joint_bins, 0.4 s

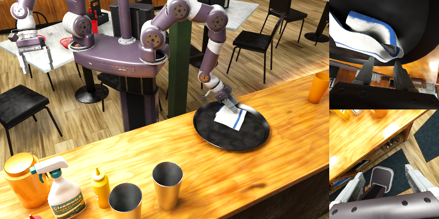R joints 22 -6 14 136 42 32 103, 339 -213 1263, 30 26 -92, 37 -92 -14, 94. L joints 110 42 52 97 -15 -57 -4, -30 584 1001, -3 73 -68, -100 -4 0, 46. Torso joints 928. Camera 1067 582 1802, -74 -25 -62, -32 95 0

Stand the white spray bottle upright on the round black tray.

127 128 128 128 128 128 129 255 116 81 132 173 133 124 130 124 128
